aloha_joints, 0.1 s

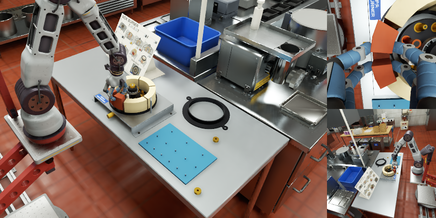R joints 9 17 137 24 30 -32, 632 -7 137, 0 21 -98, 100 1 0, 27, tips 19 -21 146, 18 23 146, -18 23 146, -18 -21 146. Torso joints 432. Base. Camera 31 -988 1012, 52 55 -65, 74 -67 3
[0.162, 0.303, 2.390, 0.425, 0.520, -0.550, 0.22, 0.019, -0.021, 0.146, 0.018, 0.023, 0.146, -0.018, 0.023, 0.146, -0.018, -0.021, 0.146, 0.432, 0.000, 0.000, 0.000]

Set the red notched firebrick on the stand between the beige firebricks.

[0.160, 0.326, 2.379, 0.434, 0.510, -0.566, 0.10, 0.018, 0.011, 0.129, 0.018, -0.023, 0.118, -0.018, -0.023, 0.118, -0.018, 0.023, 0.119, 0.432, 0.000, 0.000, 0.000]
